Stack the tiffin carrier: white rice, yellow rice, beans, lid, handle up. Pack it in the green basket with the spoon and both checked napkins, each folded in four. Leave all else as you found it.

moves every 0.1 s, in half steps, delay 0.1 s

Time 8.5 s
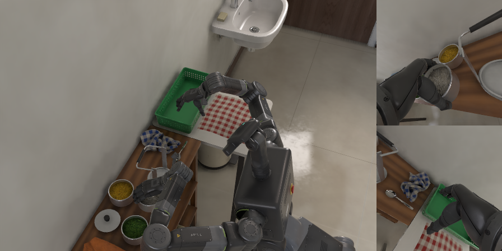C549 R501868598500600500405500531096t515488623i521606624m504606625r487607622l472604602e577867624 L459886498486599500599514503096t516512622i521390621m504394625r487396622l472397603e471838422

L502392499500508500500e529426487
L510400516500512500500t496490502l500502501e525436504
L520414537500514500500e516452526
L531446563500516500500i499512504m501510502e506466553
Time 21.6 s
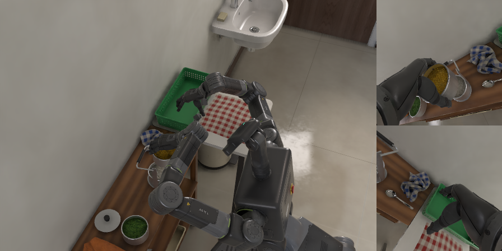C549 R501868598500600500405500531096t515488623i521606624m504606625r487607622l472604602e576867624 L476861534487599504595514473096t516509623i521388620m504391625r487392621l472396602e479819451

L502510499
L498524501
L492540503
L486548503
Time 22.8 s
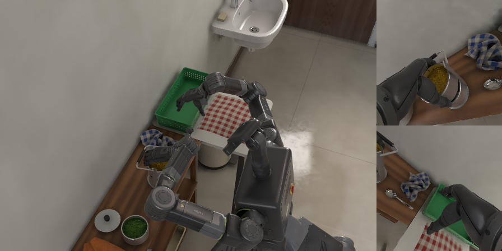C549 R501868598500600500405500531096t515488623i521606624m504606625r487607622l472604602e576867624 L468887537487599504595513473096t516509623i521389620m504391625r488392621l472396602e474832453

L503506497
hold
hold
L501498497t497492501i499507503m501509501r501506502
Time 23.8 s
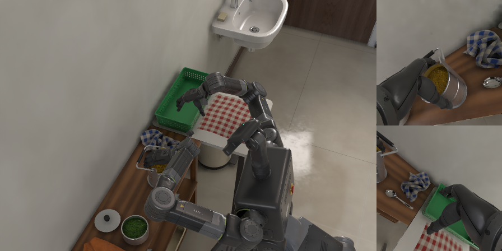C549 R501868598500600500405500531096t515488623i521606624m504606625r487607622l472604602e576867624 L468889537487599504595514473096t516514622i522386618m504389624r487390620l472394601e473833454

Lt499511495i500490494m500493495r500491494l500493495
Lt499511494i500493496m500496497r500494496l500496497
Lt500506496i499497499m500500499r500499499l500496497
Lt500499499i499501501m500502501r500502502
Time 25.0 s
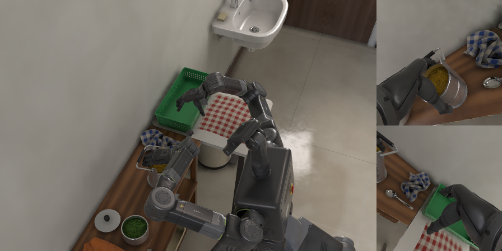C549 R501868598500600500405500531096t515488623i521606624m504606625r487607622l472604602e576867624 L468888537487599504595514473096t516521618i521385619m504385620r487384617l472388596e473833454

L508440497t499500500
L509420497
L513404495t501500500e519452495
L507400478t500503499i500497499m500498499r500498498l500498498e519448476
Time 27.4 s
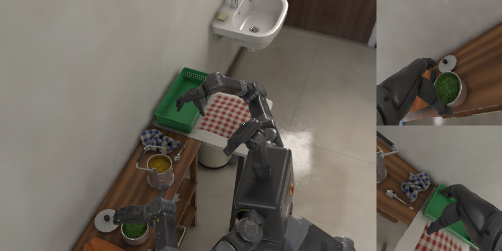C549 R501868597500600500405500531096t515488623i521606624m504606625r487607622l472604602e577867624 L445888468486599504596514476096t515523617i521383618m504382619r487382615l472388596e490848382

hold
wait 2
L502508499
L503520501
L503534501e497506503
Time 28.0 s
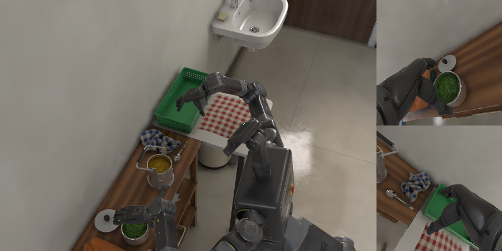C549 R501868597500600500405500531096t515488623i521606624m504606625r487607622l472604602e577867624 L445889468486599504596514476096t515523617i521383618m504382619r487382615l472387596e490849382

L503540501498498501500
L502544499
L502542499500500500500
L502536499
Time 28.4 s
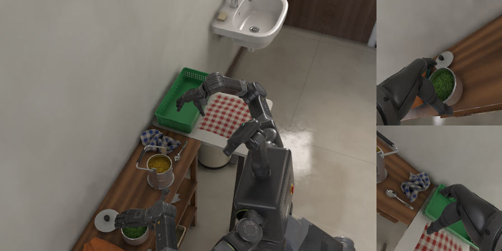C549 R501868597500600500405500531096t515488623i521606624m504606625r487607622l472604602e576867624 L445897469486599503596514477096t515523617i521383618m504382619r487382615l472387596e489851383

L502526499
L502512499
hold
hold
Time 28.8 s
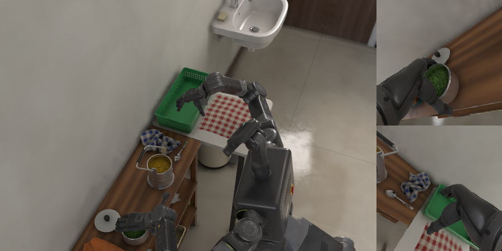C549 R501868597500600500405500531096t515488623i521606624m504606625r487607622l472604602e576867624 L445903469487599503596514476096t515523617i521383618m504382619r487382615l472387596e488853383

Lt500499501i500504502m500503502r500502502l500505504
Lt500495503i500506504m500506504r500504503
Li500506504r500504503l500506504
Li500501500m500506503r500505503l500507505
Lt500502499m500506503r500505503
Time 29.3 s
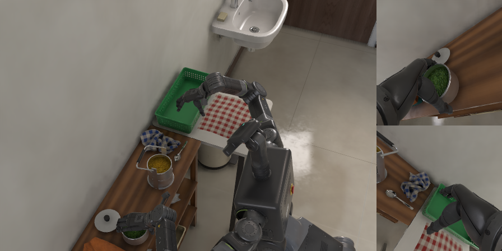C549 R501868597500600500405500531096t515488623i521606624m504606625r487607622l472604602e576867624 L445903469486599503596514476096t515520619i521385620m504387622r488386617l472392600e488853383

Li500500499m500506502r500505503
Lm500505502r500505502
Lt500494502i500502501m500501500l500498499
Lt500486505i500506503m500503500
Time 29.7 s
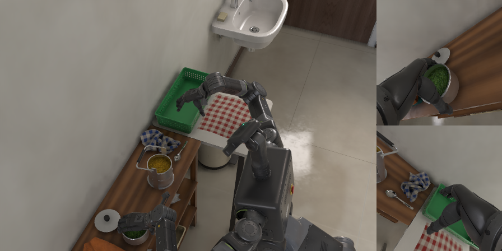C549 R501868597500600500405500531096t515488623i521606624m504606625r487607622l472604602e576867624 L445903469487599503596514476096t515522618i521386619m504392625r488392621l472398603e488853383

Lt501479506i499510504m500505500
Lt500482504i499510503m500507501
Lt500485503i499512504m500510502r500506502l500501501
Lm500511502
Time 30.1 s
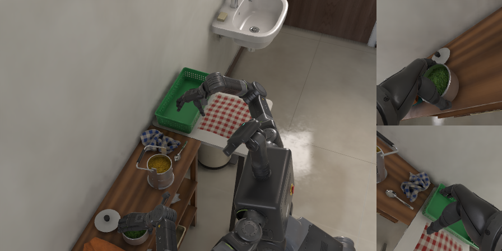C549 R501868597500600500405500531096t515488623i521606624m504606625r487607622l472604602e576867624 L445903469486599503596514476096t516511622i521388620m504392624r487393621l472396602e488853383

Lt498488502
Li500512504
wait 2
Lt496487502m501511501r501504501
L502502499
hold
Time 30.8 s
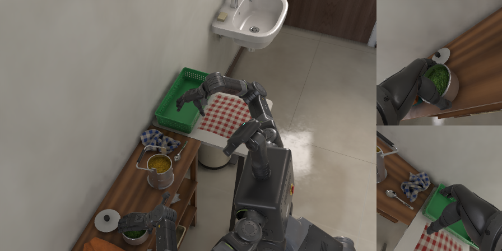C549 R501868597500600500405500531096t515488623i521606624m504606625r487607622l472604602e576867624 L445903469486599503596514476096t516511622i521389621m504393625r487395622l472397603e488853383

hold
L502484499
L502464499
L500426500
L502400499t497488502i499510503r501505501e504460501
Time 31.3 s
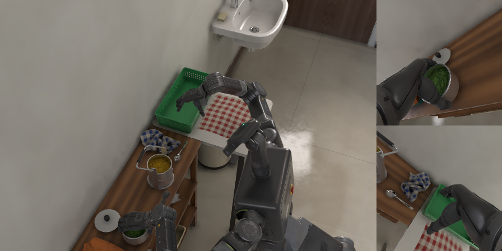C549 R501868597500600500405500531096t515488623i521606624m504606625r487607622l472604602e576867624 L445900469487599503596514477096t515511622i522390621m504393625r487395622l472397603e489852383

L502382499e505450502
L502382499e503450508
L503382503
L506386511500502500500
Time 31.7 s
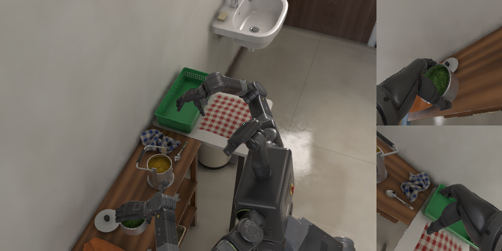C549 R501868597500600500405500531096t515488623i521606624m504606625r487607622l472604602e577867624 L445879469486599503596514476096t515512622i522391621m504393625r487395622l472397603e490844383

L520408537
L532434565
L543466591e464448577
L547488600498502501500e462454590
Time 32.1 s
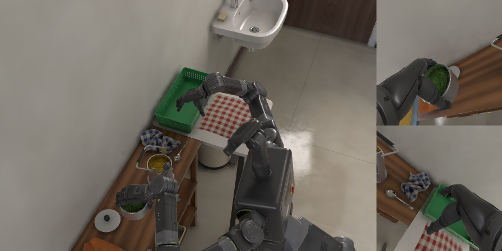C549 R501868597500600500405500531096t515488623i521606624m504606625r487607622l472604602e577867624 L448860476487599504596514476096t514512622i522391621m504393625r487395622l472397603e486834391

L550500603e465460596
L549500601e470466598
L549504599t497489502i498509503r501505501e478466604
L549502599503502501500
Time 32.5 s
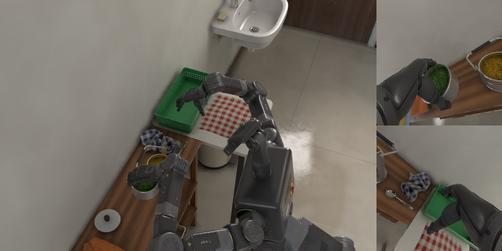C549 R501868598500600500405500531096t515488623i521606624m504606625r487607622l472604602e577867624 L458860497487599503596514475096t514512622i522391621m504393625r487395622l472397603e479826411

L549500601
L549502601
L549502599500502500500e506480611
L546502592e513482600
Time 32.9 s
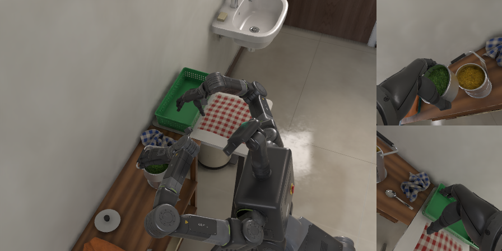C549 R501868598500600500405500531096t515488623i521606624m504606625r487607622l472604602e577867624 L468861518486599504596514474096t514512622i521390621m504394625r487395622l472397603e477821434

L536500570
L525498544t498489502m501511502r502506501
L511496519
hold
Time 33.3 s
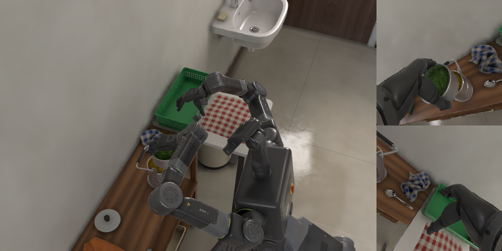C549 R501868598500600500405500531096t515488623i521606624m504606625r487607622l472604602e576867624 L475862534486599503595514473096t514512622i521390621m504394625r487396622l472397603e479818450

hold
hold
hold
hold
hold
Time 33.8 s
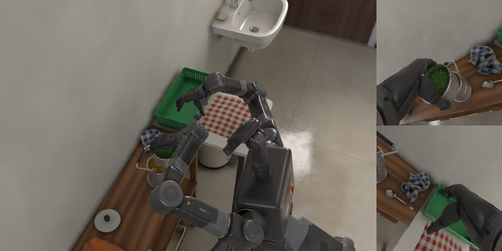C549 R501868598500600500405500531096t515488623i521606624m504606625r487607622l472604602e576867624 L476861535486599504595514473096t515512622i521391621m504394626r488396622l472397603e479818451

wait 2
L501506496502500499500
L498518494506500498500
L489532498506500500500
L477536500506500500500
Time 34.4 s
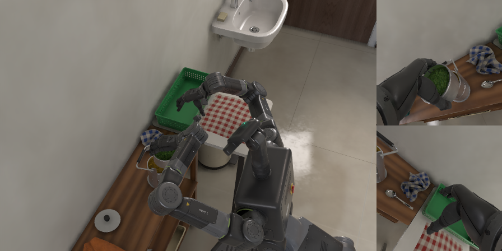C549 R501868598500600500405500531096t515488623i521606624m504606625r487607622l472604602e576867624 L475864535487599506595514474096t515512622i521391621m504394626r488396622l472397603e478820450

L466536506
L462530507
L474528505
L492524501e497508503
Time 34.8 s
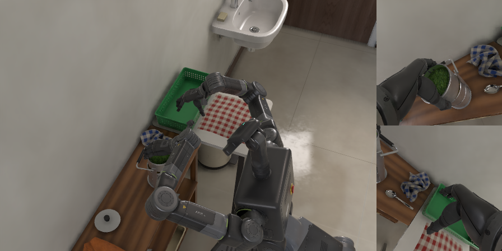C549 R501868598500600500405500531096t515488623i521606624m504606625r487607622l472604602e576867624 L468872537487599508595514474096t515512622i521391621m504394626r488396622l472397603e475825450

L501518497
L503512497
L501506497
Li498509503m502512501r501506502
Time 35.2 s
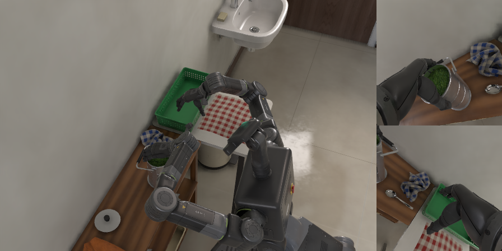C549 R501868598500600500405500531096t515488623i521606624m504606625r487607622l472604602e577867624 L468876537487599508595515474096t515512622i522391621m504394626r488396622l472397603e475827450

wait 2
L501500497t499494502i499505502m501506501r500504501
Lt500499500i500501500m499500500r500500499
Lt500501499i500499499m500499499r500499500l500499499
Lt500501499i500499499m500498499r500498500l500498499
Lt500502499i500498499m500498499r500498500l500497498
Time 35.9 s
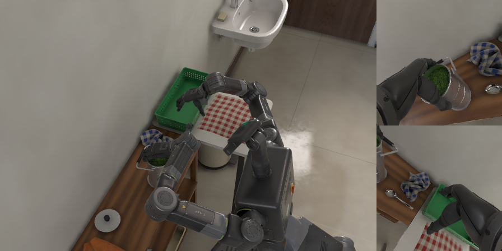C549 R501868598500600500405500531096t515488623i521606624m504606625r487607622l472604602e577867624 L468877537486599508595515474096t515513621i522389620m503392625r487394621l472397603e475827450

Lt500502499i500498499m500498499r500498499l500497498
Li500498499r501498499l500498498
Lt499501499l500498499
L501498497i500501500
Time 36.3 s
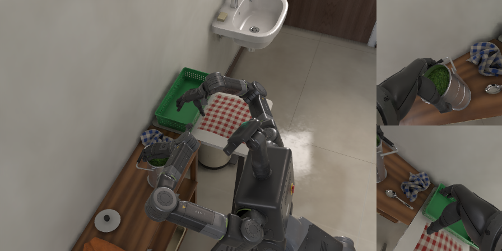C549 R501868598500600500405500531096t515488623i521606624m504606625r487607622l472604602e577867624 L468877537487599508595515474096t515517619i522386619m504390624r488391620l473395602e475827450

Li500503502
Ll499498498
hold
hold
L503484497l499496498
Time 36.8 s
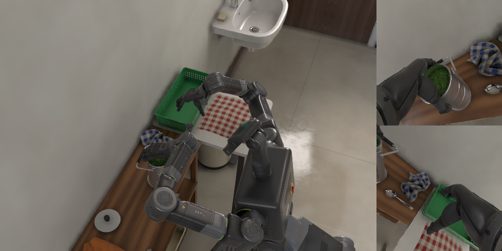C549 R501868598500600500405500531096t515488623i521606624m504606625r487607622l472604602e577867624 L468877537487599508595515474096t514517619i522388620m504390624r488391620l473395601e475827450

L505470496i499502501l499496498
L509448495t500499501i499502500
L507436491t501501501i499501501m500504501r499503501l500505503
L495430474499500498500t501496504i500506504m500502501r499508501l500509505
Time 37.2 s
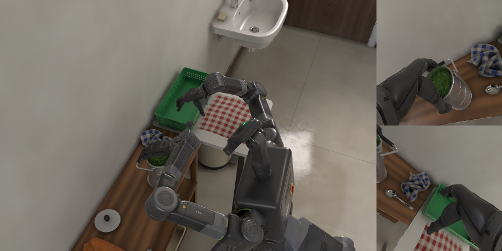C549 R501868598500600500405500531096t515488623i521606624m504606625r487607622l472604602e577867624 L468872536487599508595515474096t514517619i521390621m504390624r488391620l472392600e476825450

L477438455t501491505i500508504m500501500r500512501l500510506e506476453
L451462435499500496500t500489504i500512503r500512500l500510504
L430488425498500494500t500488502i500510501r500512500l500511503
L420502420496500495500t500491501i500510500r500512500
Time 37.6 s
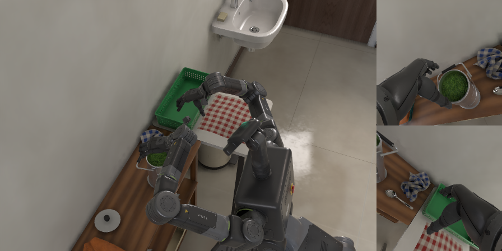C549 R501868598500600500405500531096t515488623i521606624m504606625r487607622l472604602e576867624 L464860529488599507596513474096t515510624i521398625m504392624r488403621l472405607e477821440

L420504420496500495500t500490500i500511500r500513500l500509501
L420504420496500495500t500489500i500513500r500512500l500507500e499522428
L420504420498500494500t500489500i500513500r500505500l500506500
L420502420496500495500t500489500i500505500r500504500
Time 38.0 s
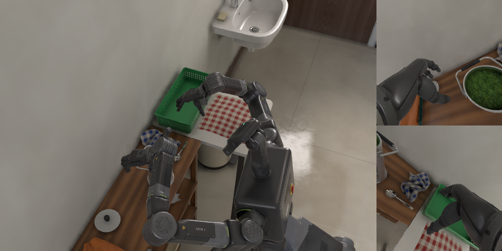C549 R501868598500600500405500531096t515488623i521606624m504606625r487607622l472604602e577867624 L447861513493600505596508473079t515497625i521413625m504392624r488419621l473418609e475827425

L419504419496500495500t500491500i500505500
L420502420497500497500t500498500m500503501r500491500l500490500
L420506420497500497500i500502500m500502501r500501500l500497501e505520460
L423518424497500497500t500498500i500501500m500507501r500502500l500503500e505522466
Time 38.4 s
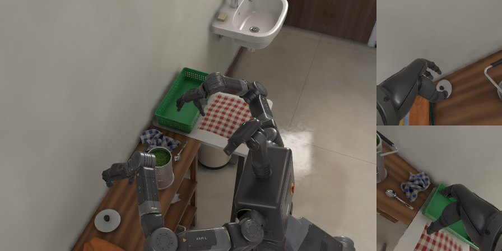C549 R501868598500600500405500531096t515488623i521606624m504606625r487607622l472604602e577867624 L430862496497600502596504473064t515486625i521421625m504392624r488420622l472417609e476832413

L430536430499500496500m500511500r500505500l500504500e504526469
L449564446499500496500m500512500l500502499
L468588465m500512500l500501500
L486604484m500512500l500502500
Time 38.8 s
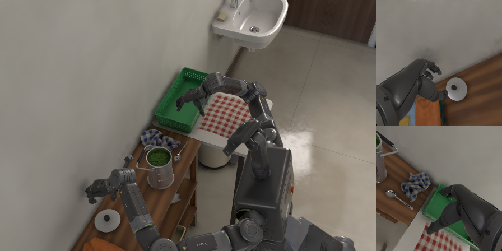C549 R501868597500600500405500531096t515488623i521606624m504606625r487607622l472604602e577867624 L416870483500600501596500473057t515484625i521422625m504403625r488422622l472418609e476837407

L496602495m500512500
L502578499m500512500e496532495
L504550499t500493499i500504500m500499500e497518499
L502522499t500500499i500501500m500501500e500504500
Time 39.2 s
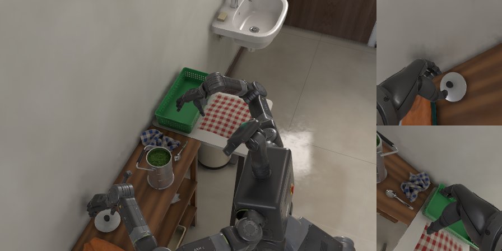C549 R501868597500600500405500531096t515488623i521606624m504606625r487607622l472604602e577867624 L414890481500600500596500473049t515484625i521422625m504418625r488422622l472420609e475847404

Lt500499500i500501500m500501500e499502503
Lt500503500i500498500m500506500
Lm500504500
hold
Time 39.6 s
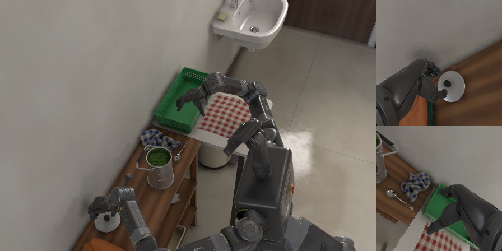C549 R501868597500600500405500531096t515488623i521606624m504606625r487607622l472604602e577867624 L414893481500600500596500473045t515482624i521424625m504420625r488422622l472420609e476847404

Lt500501500
hold
hold
L502496499
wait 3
L502510499
L502524499
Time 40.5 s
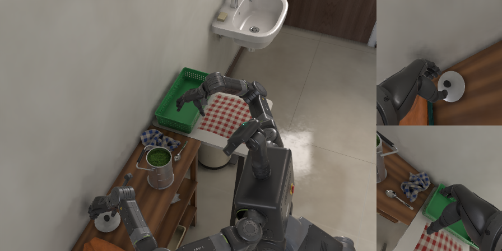C549 R501868597500600500405500531096t515488623i521606624m504606625r487607622l472604602e577867624 L414893481500600500596500473046t515483624i521423625m504422625r488422622l472420609e475847404

L501536497
L501538497
L501536497
L502526499
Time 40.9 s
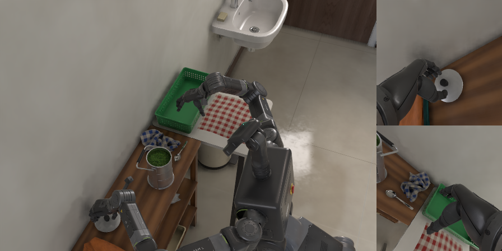C549 R501868597500600500405500531096t515488623i521606624m504606625r487607622l472604602e577867624 L414899481500600500596500473046t515483624i521423625m504422625r488422622l472420609e475850404

L502514499
hold
hold
L501498497t500498500i500503500m500503500r500503500l500502500
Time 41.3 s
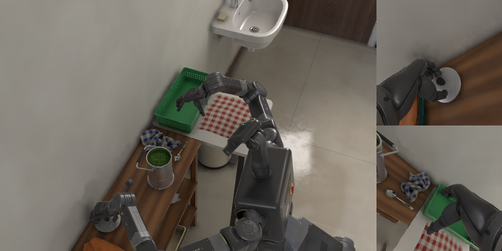C549 R501868597500600500405500531096t515488623i521606624m504606625r487607622l472604602e577867624 L414903481500600500596500473046t515483624i521423625m504422625r488422622l472420609e475852404

Lt500495500i500505500m500505500r500505500l500504500
Li500505500m500505500r500505500l500504500
Lt500496500i500505500m500505500r500505500l500504500
Lt500497500i500505500m500505500r500505500l500504500
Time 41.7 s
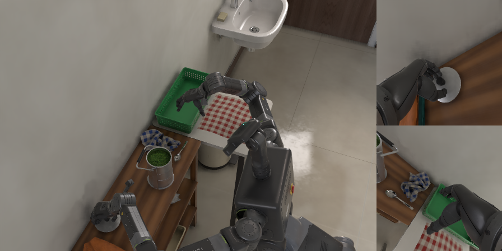C549 R501868597500600500405500531096t515488623i521606624m504606625r487607622l472604602e577867624 L414903481500600500596500473037t515479624i521428625m504427625r488427622l472424609e475852404

Lt500497500i500505500m500505500r500505500l500504500
Lt500497500i500505500m500505500r500505500l500505500
Lt500496500i500505500m500505500r500505500l500505500
Lt500496500i500505500m500505500r500505500l500505500
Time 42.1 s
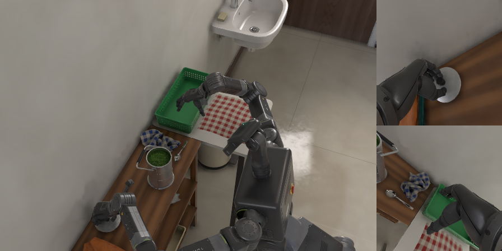C549 R501868597500600500405500531096t515488623i521606624m504606625r487607622l472604602e577867624 L414903481500600500596500473027t515476624i521434625m504434625r488433622l472430609e475852404

Lt500496500i500505500m500505500r500505500l500505500
Lt500496500i500505500m500505500r500505500l500505500
L502498499t500499500i500501500m500505500r500505500l500506500
Lt500501500m500505500r500505500l500506500
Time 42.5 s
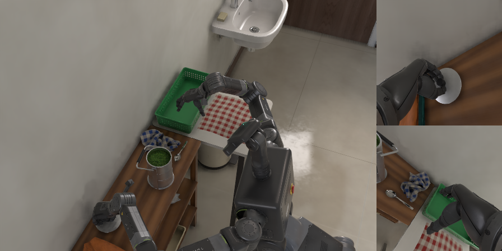C549 R501868597500600500405500531096t515488623i521606624m504606625r487607622l472604602e577867624 L414903481500600500596500473019t515473625i521438626m504440626r488439622l472436609e475852404

Lt500498499i500503499m500501499r500506500l500507500
Lt500492499i500505499
Lt500489498i500506499m500500499
hold
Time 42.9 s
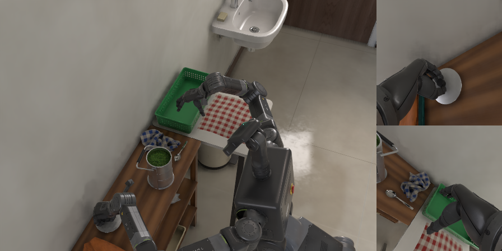C549 R501868597500600500405500531096t515488623i521606624m504606625r487607622l472604602e577867624 L414903481500600500596500473018t515473624i521439626m504441625r488445622l472443609e475852404

Li499506498m500503499
Lt501491498i499507498
hold
hold
Lt501490498
hold
L501500497
Lt501490497
Lt501489497i500508497
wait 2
L499484498
L499466498
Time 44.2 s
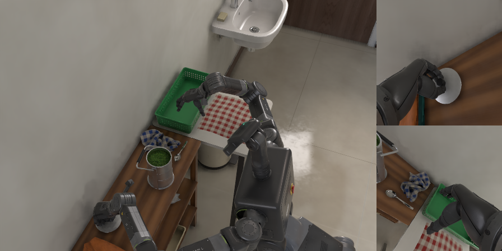C549 R501868598500600500405500531096t515488623i521606624m504606625r487607622l472604602e577867624 L414903481500600500596500473017t515471624i521439626m504441625r488446622l472444609e475852404

L502434499t502488497e501468504
L504410499
L502394499
L503392501
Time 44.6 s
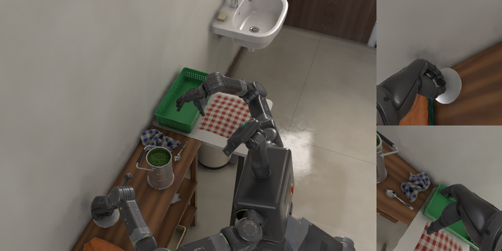C549 R501868597500600500405500531096t515488623i521606624m504606625r487607622l472604602e577867624 L414889481500600500596500473017t515471624i521439626m504441625r488446622l472444609e476847404

L503392501
L506392504e503452520
L521402518e503446526
L539414537e502452533
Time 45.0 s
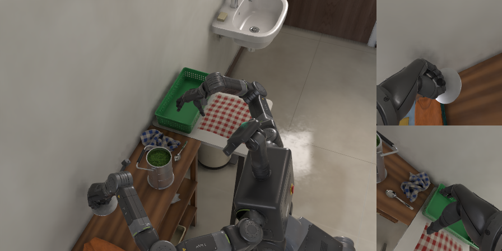C549 R501868597500600500405500531096t515488623i521606624m504606625r487607622l472604602e577867624 L414868482500600500596500473017t515471624i521439626m504441625r488446622l472444609e476838406

L556446554e498464537
L569472567
L575494573
L576500575
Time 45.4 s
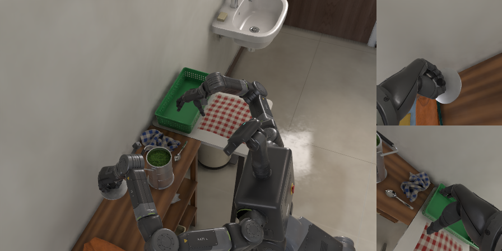C549 R501868598500600500405500531096t515488623i521606624m504606625r487607622l472604602e577867624 L426858494500600500596500473017t515471624i521439626m504441625r488446622l472444609e476830413

L576502575
L576502575e495482557
L575502573e498478565
L575502573e501478568
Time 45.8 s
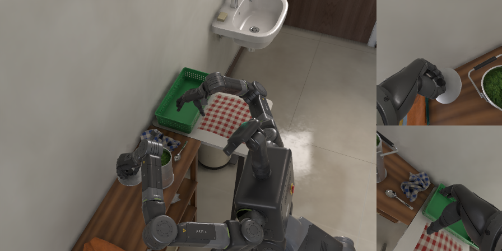C549 R501868598500600500405500531096t515488623i521606624m504606625r487607622l472604602e577867624 L442859510500600500596500473017t515471624i521439626m504441625r488446622l472444609e475827423

L578502574e504478569
L577506572
L575500571
L568504565
